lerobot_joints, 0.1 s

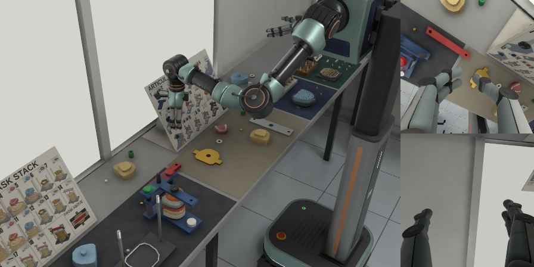R joints -30 9 138 -1 -32 -89, 475 -243 1134, 97 4 -25, -7 99 -12, 126, tips 0 -75 146, 12 74 147, -12 74 147. L joints 11 47 89 46 -101 119, 456 507 1011, -1 2 -100, 51 -86 -2, 17, tips 0 18 145, 12 -17 147, -12 -17 147. Torso joints 867. Base. Camera -479 1601 2019, 49 -64 -59, -80 -60 0
{"right_j1.pos": -30.3, "right_j2.pos": 9.0, "right_j3.pos": 137.9, "right_j4.pos": -0.6, "right_j5.pos": -31.6, "right_j6.pos": -88.6, "right_grip.pos": 100, "right_thumb_x.pos": 0.0, "right_thumb_y.pos": -74.9, "right_thumb_z.pos": 145.6, "right_index_x.pos": 11.5, "right_index_y.pos": 73.7, "right_index_z.pos": 146.7, "right_middle_x.pos": -11.5, "right_middle_y.pos": 73.7, "right_middle_z.pos": 146.7, "left_j1.pos": 11.4, "left_j2.pos": 47.3, "left_j3.pos": 88.8, "left_j4.pos": 45.8, "left_j5.pos": -101.2, "left_j6.pos": 119.4, "left_grip.pos": 14, "left_thumb_x.pos": 0.0, "left_thumb_y.pos": 17.9, "left_thumb_z.pos": 145.5, "left_index_x.pos": 11.5, "left_index_y.pos": -16.6, "left_index_z.pos": 146.6, "left_middle_x.pos": -11.5, "left_middle_y.pos": -16.7, "left_middle_z.pos": 146.6, "t1.pos": 867.3, "forward.pos": 0.0, "left.pos": 0.0, "turn_left.pos": 0.0}

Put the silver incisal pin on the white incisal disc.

{"right_j1.pos": -30.4, "right_j2.pos": 9.0, "right_j3.pos": 138.0, "right_j4.pos": -0.7, "right_j5.pos": -31.5, "right_j6.pos": -88.4, "right_grip.pos": 100, "right_thumb_x.pos": 0.0, "right_thumb_y.pos": -74.9, "right_thumb_z.pos": 145.6, "right_index_x.pos": 11.5, "right_index_y.pos": 73.6, "right_index_z.pos": 146.8, "right_middle_x.pos": -11.5, "right_middle_y.pos": 73.6, "right_middle_z.pos": 146.8, "left_j1.pos": 11.2, "left_j2.pos": 47.5, "left_j3.pos": 89.0, "left_j4.pos": 46.0, "left_j5.pos": -101.1, "left_j6.pos": 119.5, "left_grip.pos": 14, "left_thumb_x.pos": 0.0, "left_thumb_y.pos": 18.1, "left_thumb_z.pos": 145.9, "left_index_x.pos": 11.5, "left_index_y.pos": -16.2, "left_index_z.pos": 146.3, "left_middle_x.pos": -11.5, "left_middle_y.pos": -17.0, "left_middle_z.pos": 146.7, "t1.pos": 867.3, "forward.pos": -18.6, "left.pos": -54.5, "turn_left.pos": -5.2}
